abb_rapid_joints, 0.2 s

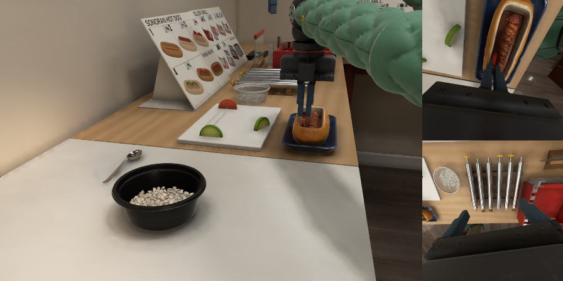R joints 2 114 13 99 117 -100 24, 589 -654 269, 0 0 -100, -17 -99 0, 110. L joints 99 19 -84 107 100 -95 -22, 637 -119 74, 0 0 -100, -93 37 0, 6. Torso joints 456. Camera 899 631 323, -6 -92 -38, -100 8 -3
T_ROB_R: MoveAbsJ [2.3,114.2,13.3,98.9,116.5,-100.3,23.6], vmax, fine, tool0;
T_ROB_R: g_MoveTo 110.0;
T_ROB_L: MoveAbsJ [99.2,18.8,-84.3,107.3,100.4,-95.4,-22.0], vmax, fine, tool0;
T_ROB_L: g_MoveTo 5.7;
Set_torso [455.8];

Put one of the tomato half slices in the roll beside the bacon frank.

T_ROB_L: MoveAbsJ [98.7,18.7,-84.7,107.5,99.8,-95.2,-21.9], vmax, fine, tool0;
T_ROB_L: g_MoveTo 14.7;
